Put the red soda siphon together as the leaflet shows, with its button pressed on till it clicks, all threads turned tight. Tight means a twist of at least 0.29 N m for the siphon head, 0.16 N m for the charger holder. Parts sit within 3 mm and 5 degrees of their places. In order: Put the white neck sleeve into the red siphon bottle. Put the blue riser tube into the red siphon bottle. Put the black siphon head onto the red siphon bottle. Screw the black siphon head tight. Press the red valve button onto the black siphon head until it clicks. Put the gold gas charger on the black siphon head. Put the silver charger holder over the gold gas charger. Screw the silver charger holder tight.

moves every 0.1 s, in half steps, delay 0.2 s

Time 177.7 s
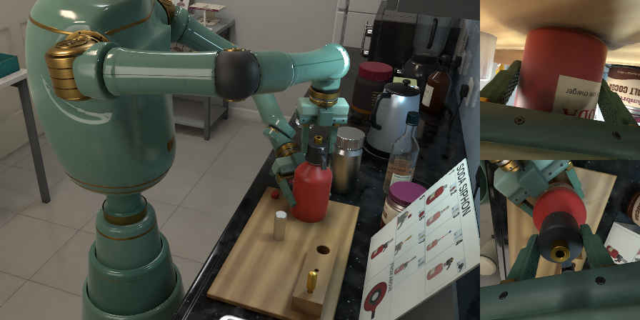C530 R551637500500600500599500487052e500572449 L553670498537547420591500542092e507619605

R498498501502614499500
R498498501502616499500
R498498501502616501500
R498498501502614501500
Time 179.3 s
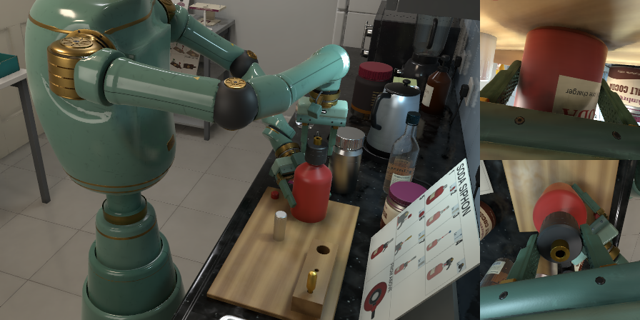C530 R551638500499600500407499536052e499587449 L553670498537547420591499542092e507619604

R498500501499582498500
R498500501499558498500
R498498501499538498516
R500498500499518498500
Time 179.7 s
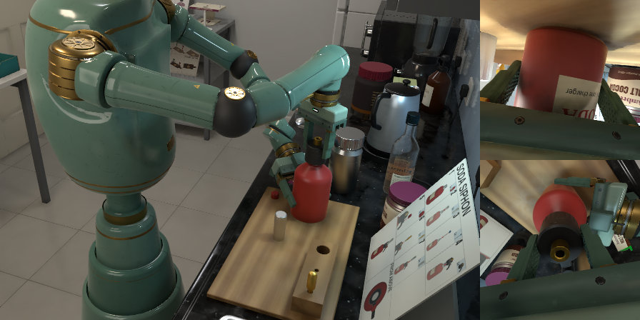C530 R551638500499600500445500584052e499590450 L553671498537547420591500542092e507619604

hold
hold
R498498501500496500500
R498488501500488500500
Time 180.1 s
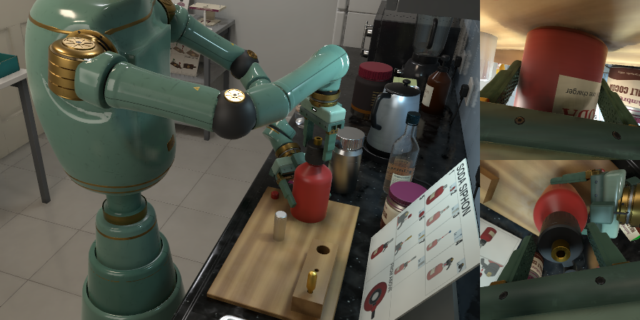C530 R551638500500600500452500588068e499591450 L553671498537547420591500542092e507619604

R498476501500476500500
R496466501500452500500
R498462501500428500500
R498462501500404500500
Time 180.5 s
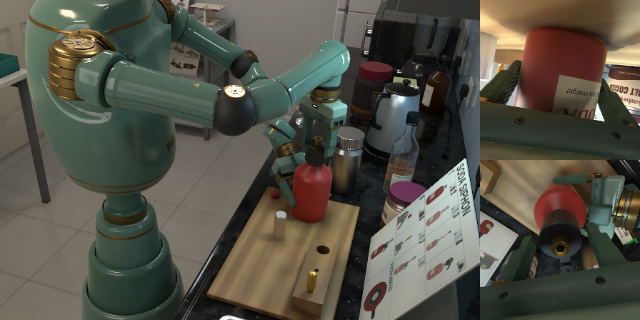C530 R551634500500600500437500577068e499587449 L553671498537547420591500542092e507619604

R498470501500390500500
R498484501500384500500
R499494498499382498500
R498498499499380498500e502486499
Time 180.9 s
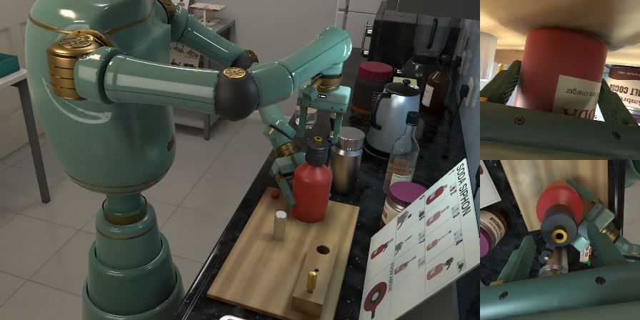C530 R551628500500600500401500513068e500579449 L553671498537547420591500542092e507619604

R498498501499382498500
R499498502500382500500
R498498501500380500500
R498498501500384500500
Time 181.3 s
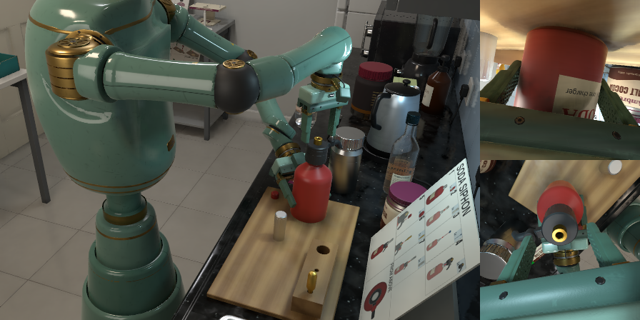C530 R551628500500600500427500432068e500576448 L553671498537547420591500542092e507619604

R498498501499382498500
R498498501499382498500
R498498501500382500500
R500498500500380500500
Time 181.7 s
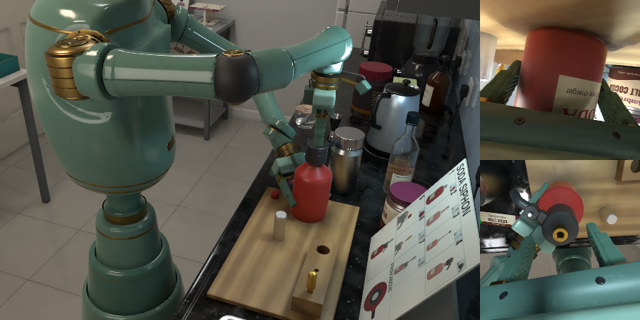C530 R551628500500600500503500400068e499572448 L553671498537547420591500542092e507619604

R500498500499382498500
R498498501499382498500
R498498499500382500500
R498498501500382500500
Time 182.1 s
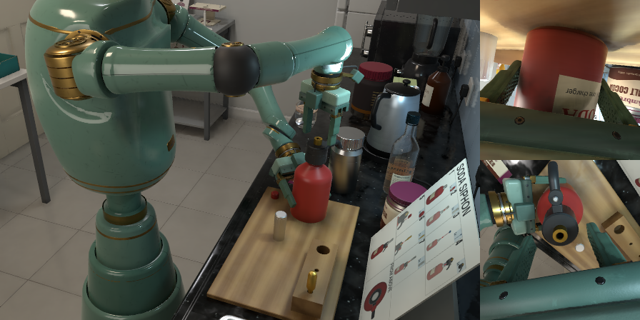C530 R551628500500600500579500438068e499568449 L553671498537547420591500542092e507619604

R498498501500382500500e501498502
R498498501499380498500
R498500501499384498500
R498498501500382500500
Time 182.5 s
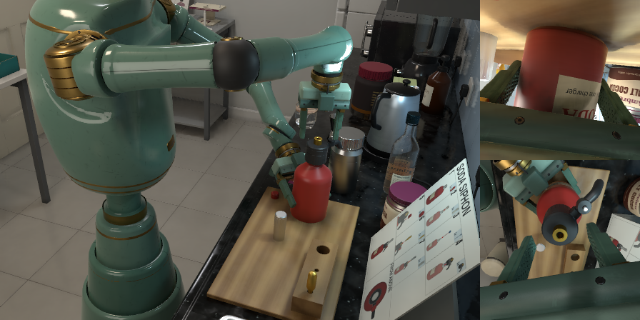C530 R551628500500600500598500519068e499567449 L553671498537547420591500542092e507619604

R498498501498382501500
R500498500499382498500
R498500501500382500500
R498510499500396500500
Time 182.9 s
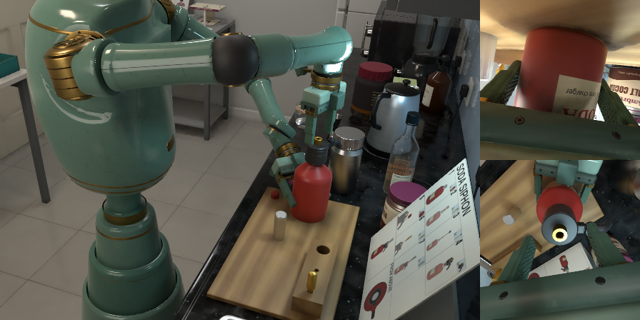C530 R551628500500600500550500587068e499564450 L553671498537547420591500542092e507619604

R498520501500414500500
R498530501499440498500
R498536501499462498500
R498534501498482501500
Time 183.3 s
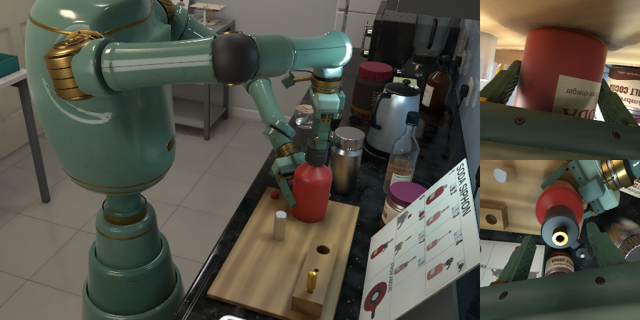C530 R551632500500600501488499599068e499565450 L553671498537547420591500542092e507619604

R498526501
R498514501500500500500
hold
hold
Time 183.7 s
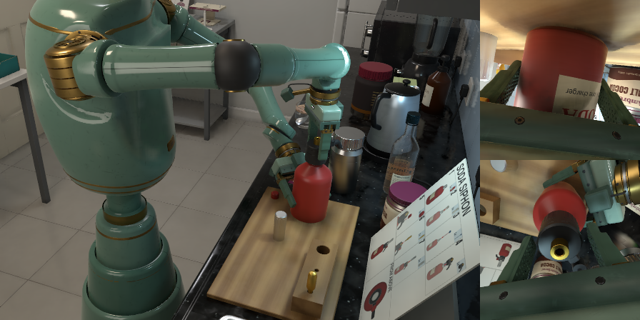C530 R551638500500600500480500598068e500568450 L553671498537547420591500542092e507619604

hold
R498498501500500500460
R498498501500500500460
R498498501500500500460
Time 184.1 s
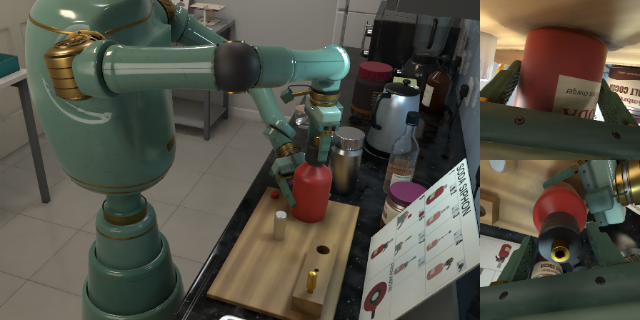C530 R551638500500600500480500598054e500568450 L553671498537547420591500542092e507619604

R498498501500500500490
R498498501500502500490
R498498501500512500490
R500498500500526500500
R500498500500548500500
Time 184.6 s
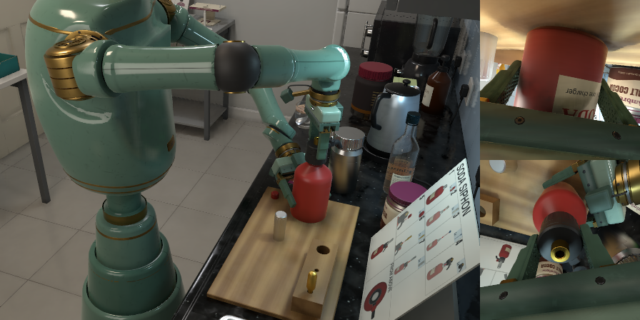C530 R551638500500600500484500599051e500568450 L553671498537547420591500542092e507619604

R498498501500572500500
R498498501500594500500 L498496501499500498500
R498498501500612500500
R498498501500618500500
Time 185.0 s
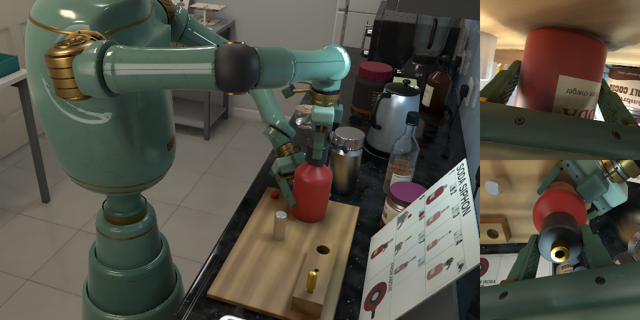C530 R551638500500600500532500595051e500569450 L553670498537547420591501542092e507619604

R498500501502618499500e500516494
R498500501502620499500 L498498501499502498500
R498498501502620499500
R498498501502620499500
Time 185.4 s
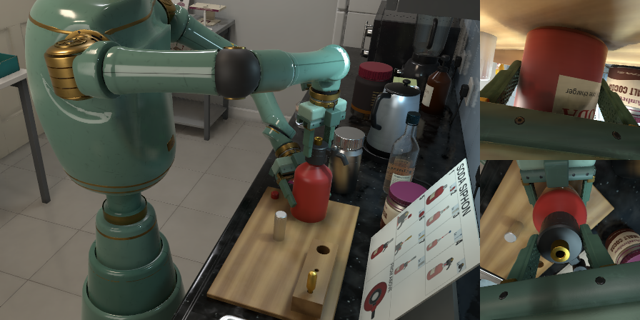C530 R551638500500600500593500537051e500572449 L553670498537547420591500542092e507618604

R498498501502618499500
R498498501502620499500e501520496
R498498501502618499500
R498498501502620499500
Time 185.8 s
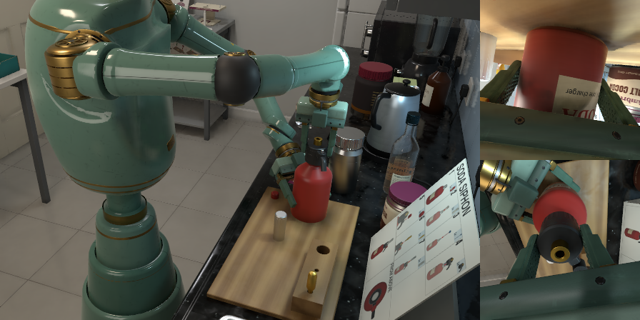C530 R551638500500600500588500453051e500574449 L553670498537547420591500542092e507619604

R498498501502618499500
R498498501500618500500
R498498501500620500500
R498500501502618499500
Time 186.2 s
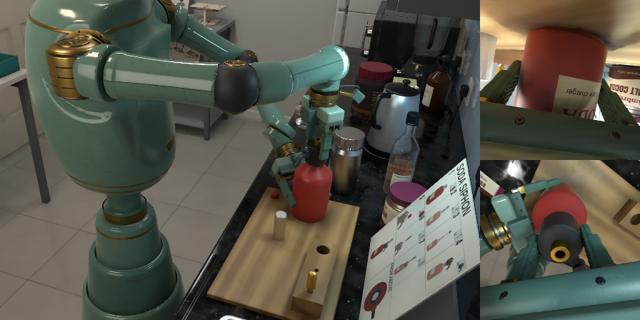C530 R551638500500600500520500402051e500578448 L553670498537547420591500542092e507619604

R498500501502618499500
R500498500502618499500e500526500
R501500502502618499500
R499500502502618499500
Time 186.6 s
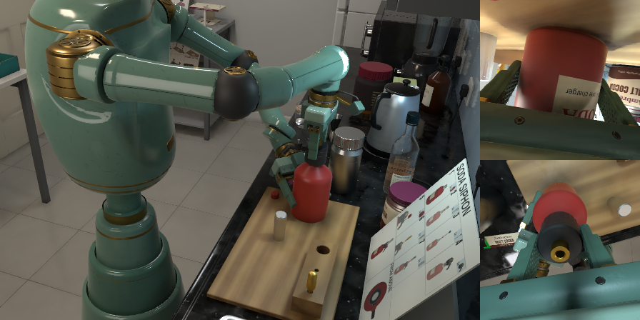C530 R551638500500600500438500421051e500582448 L553670498537547420591500542092e507619604

R498500501502618499500
R498500501502618499500
R498500501502620499500
R498500501500618500500
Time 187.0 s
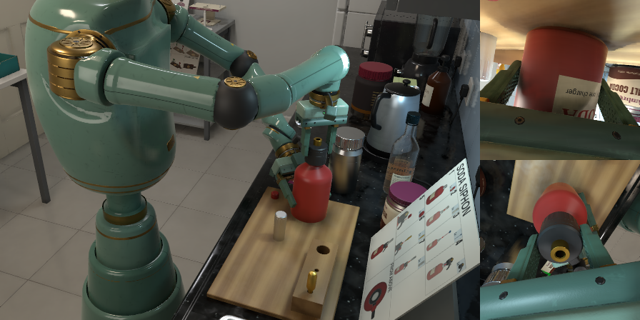C530 R551638500500600500400500497051e499586449 L553670498537547420591500542092e507619604

R498500501500616500500
R500500500500602500500
R500500500500586500500e497524505
R498498501499562498500
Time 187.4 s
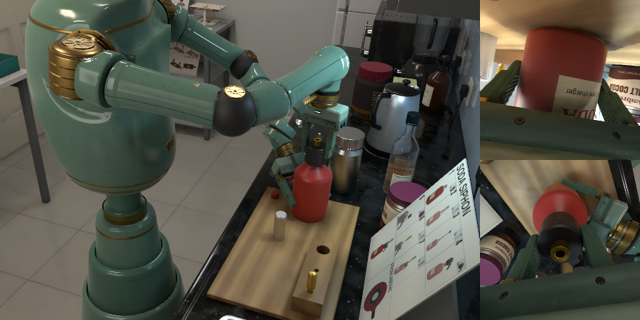C530 R551638500499600500429499571051e499590450 L553671498537547420591500542092e507619604

R498498501499538498517
R500498500499518498500
R498500501
hold
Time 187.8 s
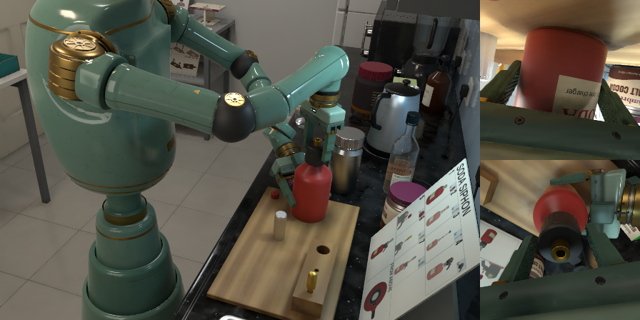C530 R551638500500600500456500590068e499593450 L553671498537547419591500541092e507619604

R498498501500498500500
R498488501500488500500
R498476501500476500500
R498466501500452500500
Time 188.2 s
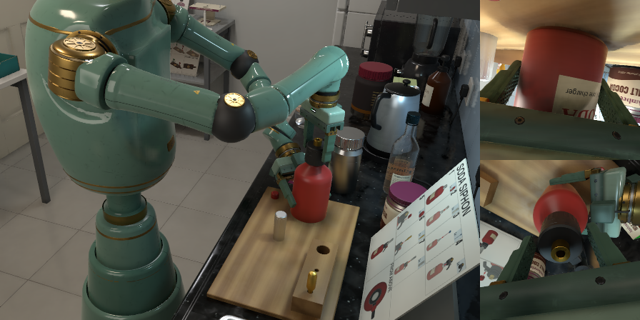C530 R551638500500600500453500588068e499592450 L553671498537547419591500541092e507619604

R498460501500428500500
R498464501500406500500
R498472501500394500500
R498482501500386500500
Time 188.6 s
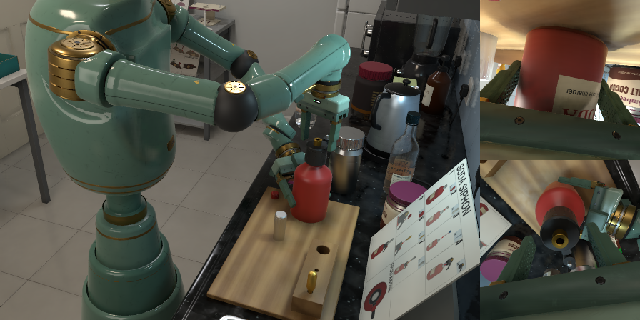C530 R551631500500600500417500556068e500585449 L553671498537547419591500541092e507619604

R498492499500382500500
R499498498500382500500
R500498500499384498500
R498498501499382498500
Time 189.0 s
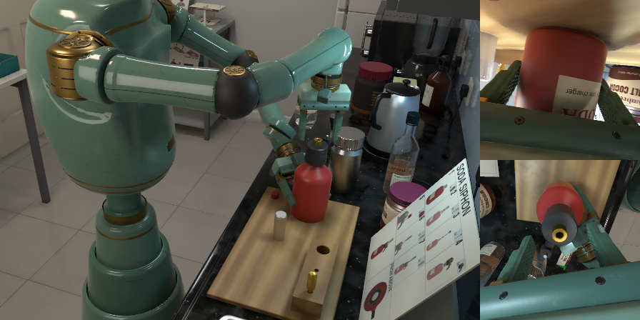C530 R551629500500600500403500476068e500579448 L553671498537547419591500541092e507619604

R498498501500382500500
R498498501500384500500e501488502
R498498501499384498500
R498500501499384498500
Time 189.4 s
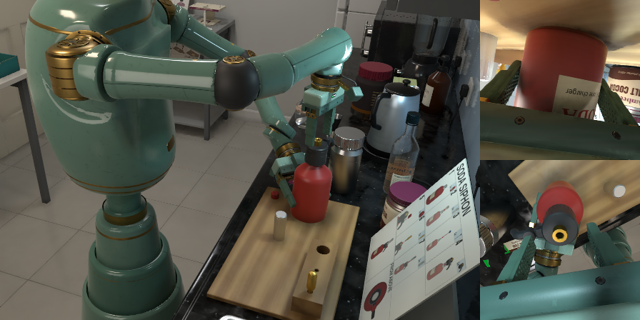C530 R551629500500600500454500411068e500575448 L553671498537547419591500541092e507619604

R498498501500384500500
R498498501500382500500
R498500501500382500500
R500508500499384498500
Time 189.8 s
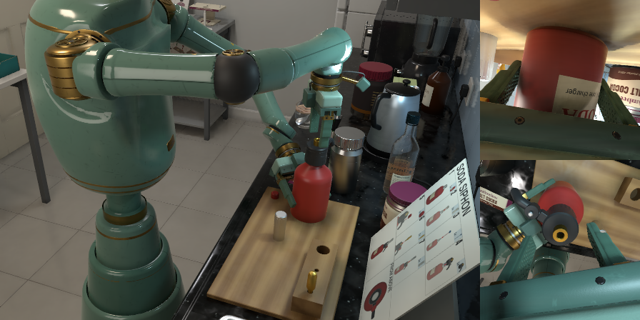C530 R551629500500600500537500407068e499571448 L553671498537547419591500541092e507619604

R500520500499386498500
R498530499500398500500
R498536501500416500500
R500534500500440500500
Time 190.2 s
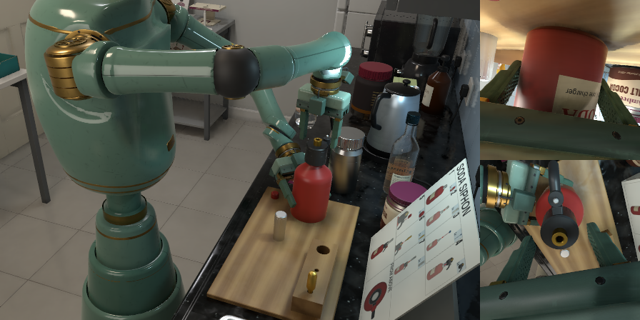C530 R551633500500600500593500463068e499570449 L553671498537547419591500541092e507619604

R498526501500464500500
R498512501500482500500
R498502501
hold
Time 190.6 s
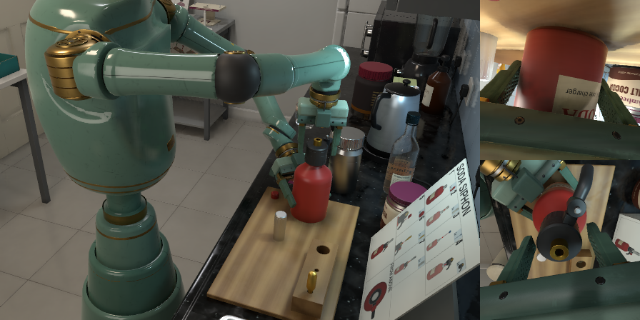C530 R551639500500600500600500493068e500573449 L553671498536547419591500541092e507619604

hold
R498498501500502500460
R498498501500500500460
R498498501500500500460
R500498500499500498490
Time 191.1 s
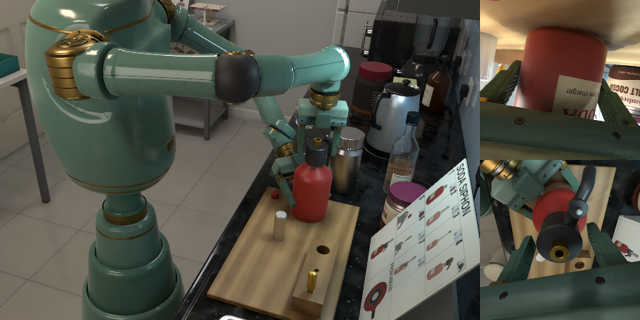C530 R551638500499600500600501494051e500573449 L553671498536547419591500541092e507619604

R498498501499506498490
R500498500500516500490
R500500500500534500500
R498498501500556500500e499514496
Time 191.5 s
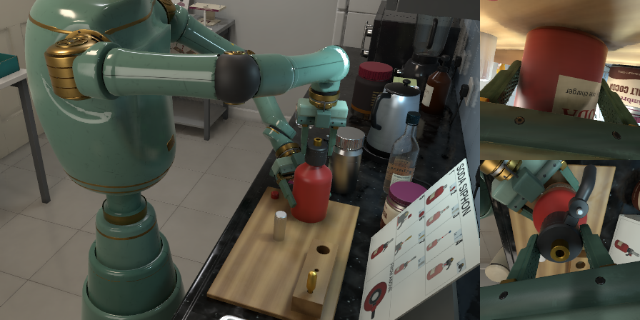C530 R551638500499600500599501489051e500573449 L553671498536547419591500541092e507619604

R498500501499578498500
R498500501500596500500
R499500498500606500500
R498500501500610500500
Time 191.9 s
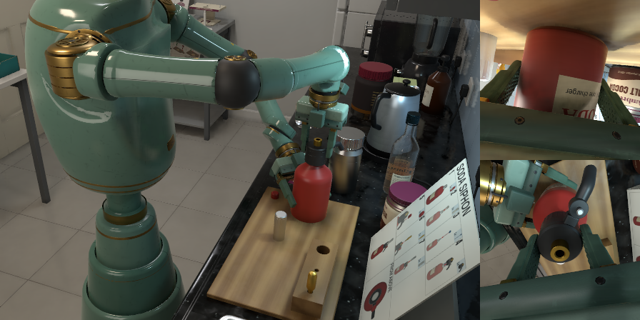C530 R551639500500600500580500439051e500576449 L553671498537547420591500542092e507618604

R498500501500610500500
R498500501500610500500
R498500501502608499500
R498500501502608499500
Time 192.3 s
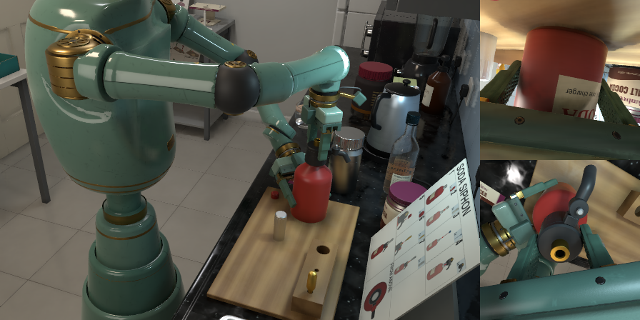C530 R551639500500600500511500401051e500578449 L553671498537547420591500542092e507619604

R498500501502610499500e499524498
R498500501500610500500
R500500500502610499500 L498496501500500500500
R500500500502610499500
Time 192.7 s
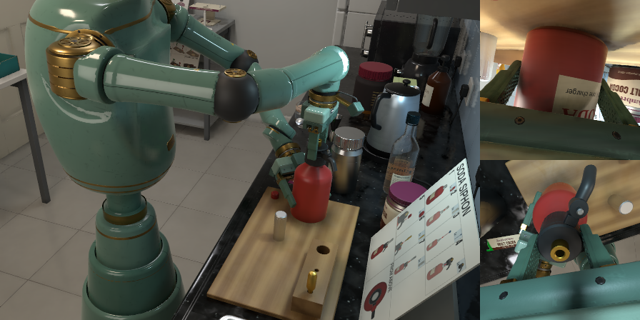C530 R551639500500600500436500423051e500582448 L553671498537547420591500542092e507619604

R498500501502610499500
R498500501500608500500
R498500501500608500500
R498500501502610499500
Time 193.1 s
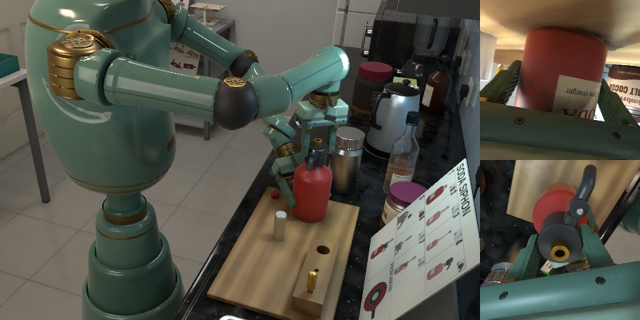C530 R551639500500600500400500493051e499586449 L553670498537547420591500542092e507619604

R498500501502604499500e496530501
R498500501500588500500
R498500501500566500500
R498500501500546500500
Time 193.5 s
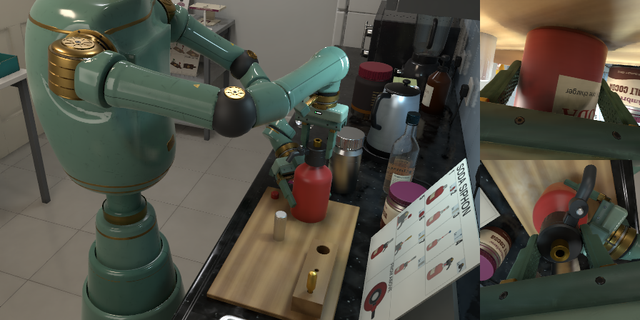C530 R551639500500600500421500561051e499591449 L553670498537547420591500542092e507619604

R498500501500528500500
R498500501500522500500
R498500501500518500500
R498500501500516500500
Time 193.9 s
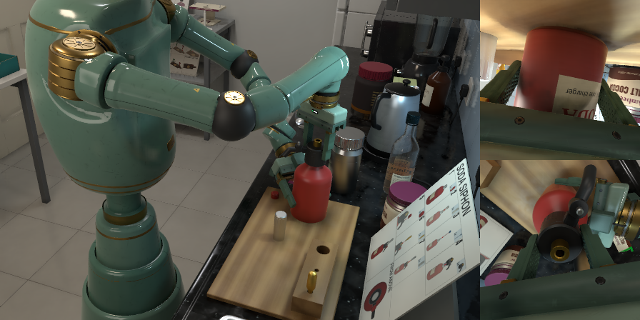C530 R551639500500600500441500581051e499592450 L553671498537547420591500541092e507619604

R498500501500514500500
R498500501500512500500
R498500501500508500500
hold
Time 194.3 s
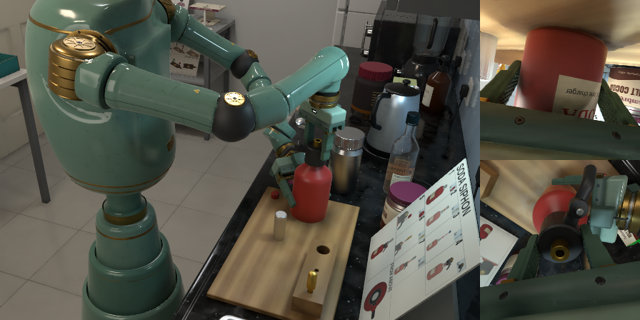C530 R551639500499600500448500585051e499592450 L553671498536547420591500541092e508618604

hold
R498500501500512500500
R500500500500520500500
R500500500500520500500
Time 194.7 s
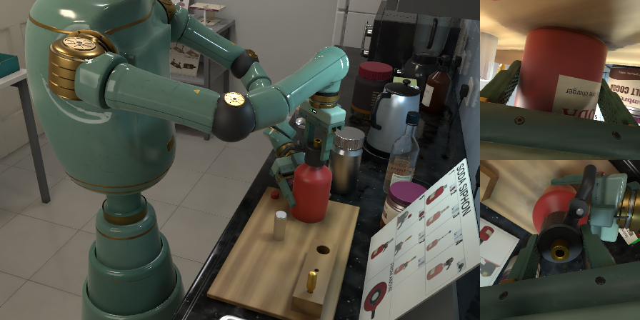C530 R551639500499600500451500587051e499593450 L553671498536547419591500541092e508618604

R498500501501518498500
hold
hold
hold
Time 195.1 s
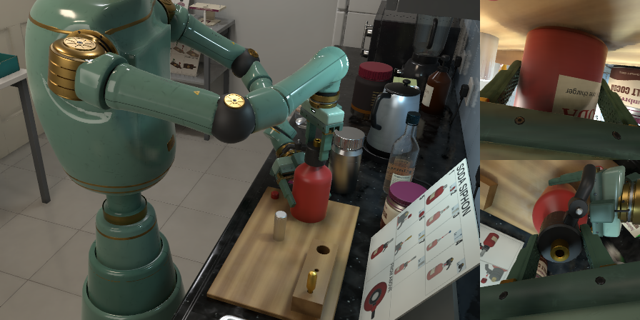C530 R551639500500600500460500592051e499594450 L553671498535547419592500540092e508617604

R500500500500504500516
hold
hold
R498498501500502500500
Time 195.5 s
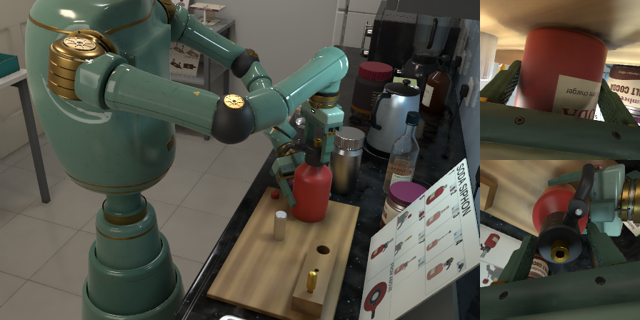C530 R551639500500600500461500592067e499594450 L553671498537547420591500542092e507618604

R498496501
R498486501
R498472501
R498446501
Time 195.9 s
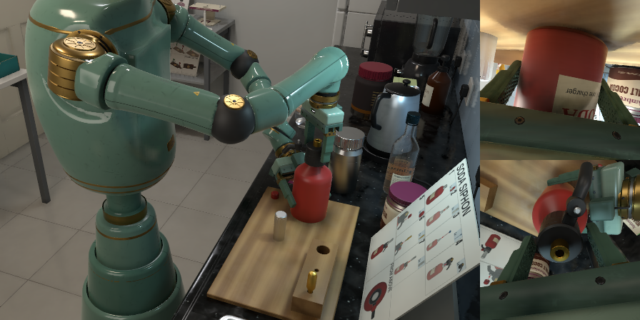C530 R551638500500600500461500592067e499593450 L553671498537547420591500542092e507619604

R493426504
R474428517500498500500 L502490499
R449446536500494500500 L507486496
R429474552500488500500 L520488491498502501500
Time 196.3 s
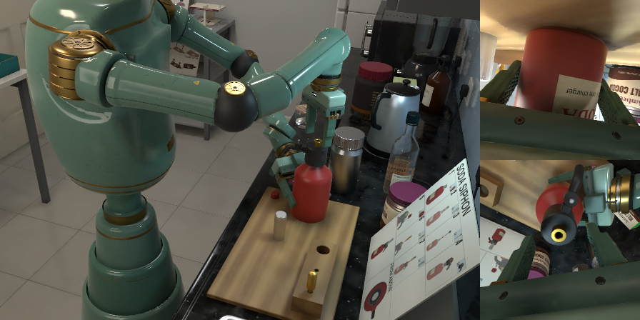C530 R549625501500600500461500592067e500585450 L553670498537547420591500542092e508618604

R419498561501482502475 L532494488498504501500
R419524563499476502500 L540496485499504498500
R428544556499472502500 L540496485
R452568537501474502500 L538494488502502499500
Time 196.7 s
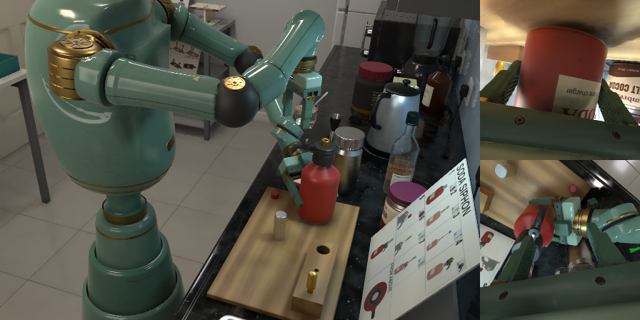C530 R534624513500600500450500587042e500586451 L559669495535547419592501540092e512612598

R476592519501478502500 L538494488500504500500
R495606505500484500500 L536496486
R504606499502490499500e480572503 L528500489499502498500
R506604498e478572504 L517502495
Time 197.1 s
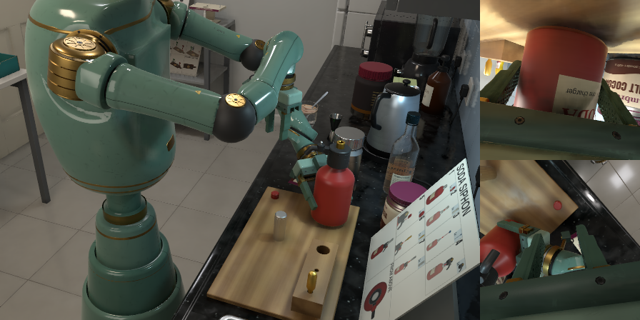C530 R527642518500600499437500578042e498598453 L567669492533547418593501537092e515606588

R505602497e477564506 L506502500
R506596498e477556508 L500502500
R506586498 L498498501500500500500
R503564497
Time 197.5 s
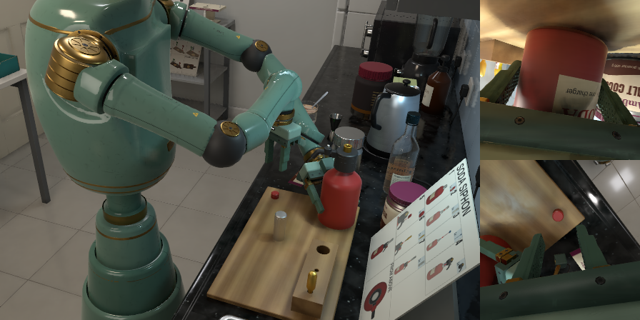C530 R529663518499600500435499576042e494611454 L570670491533546418593500537092e515605585

R501538498
R500516500
hold
R500498500
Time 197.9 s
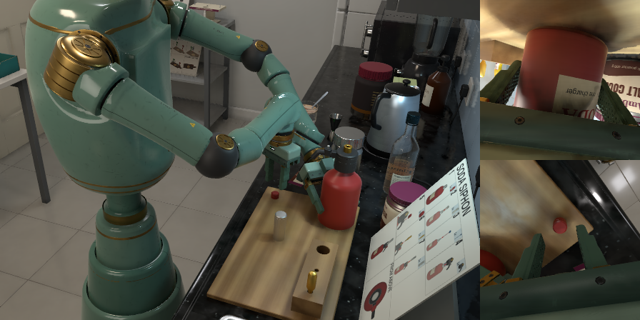C530 R529673517500600500435499576042e491616456 L570671491533547418593500537092e516605585

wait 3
R500508500
R501520502
R501534502
R501540502
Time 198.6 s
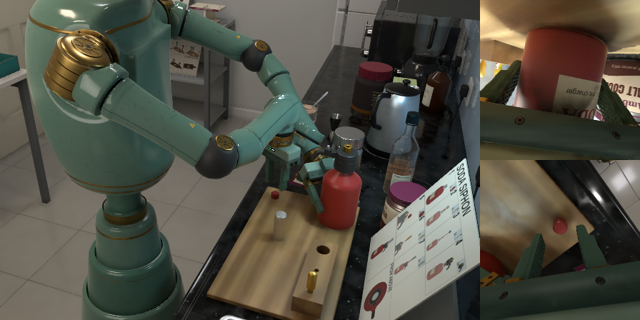C530 R530674517500600500436500576042e491617456 L570671491533547418593500537092e516605585

R500534500
R498522501
hold
R498502501
